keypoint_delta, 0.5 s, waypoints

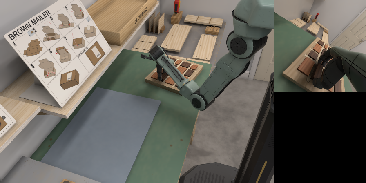R 132 995 1362, 0 100 1, 55 0 83, 56, tips 18 18 149, 31 93 150, 8 94 150, -13 52 67. Base. Camera 1050, -2 64 77, 100 3 0

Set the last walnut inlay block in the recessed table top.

R500503500507501512491501488t502529495i499485498m500486497r500500500 B500500500
